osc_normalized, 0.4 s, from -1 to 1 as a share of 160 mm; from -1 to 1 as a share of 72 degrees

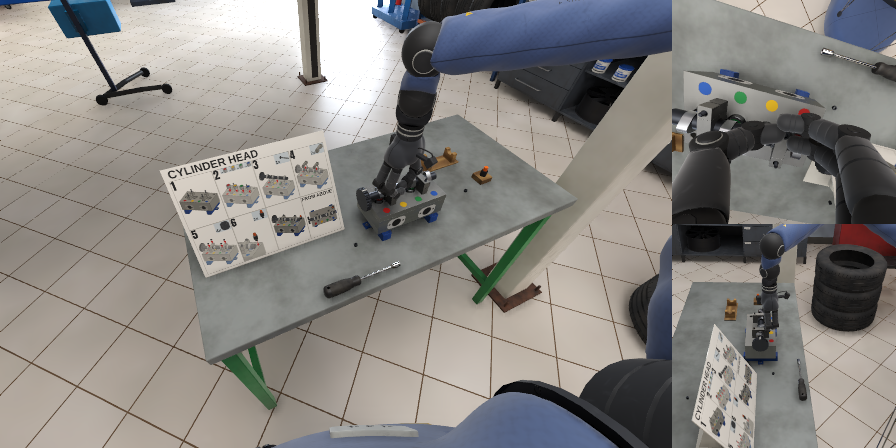R 690 -311 975, 0 0 -100, -41 91 0, 0, tips 0 -10 159, 15 1 157, -15 15 161. Base. Head -12 49. Camera 132 -23 1539, 64 -13 -76, -21 -98 0

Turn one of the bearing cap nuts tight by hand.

[-0.012, 0.041, 0.000, 0.001, 0.004, -0.569, 1.00, 0.000, 0.000, 0.000, 0.000, 0.000, 0.000, 0.000, 0.000, 0.000, 0.000, 0.000, 0.000, 0.000, 0.000]
